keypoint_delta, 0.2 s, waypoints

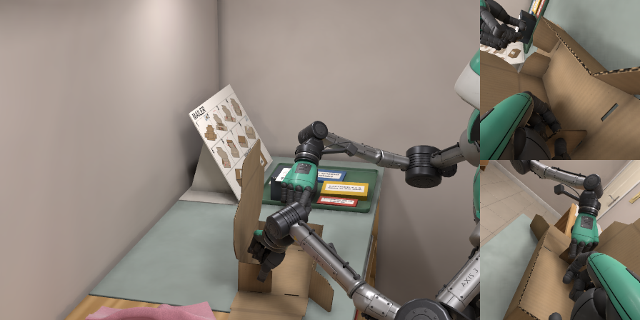R 144 642 1528, -8 98 -18, -29 -19 -94, 27, tips 16 18 106, 16 76 108, 6 44 74, -10 40 66, -21 39 59. L 36 701 1346, -42 90 9, -20 0 -98, 0, tips 18 -36 105, 20 -50 106, 6 -45 63, -10 -43 56, -22 -42 51. Base. Camera 736, 0 31 95, 100 1 0

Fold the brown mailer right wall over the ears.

R501510549494500505491498497t499500500i500500500m500500500r500500500l500500500 L495513500503501498503502498t503479487i504518487r500500500l500500500 B500500500
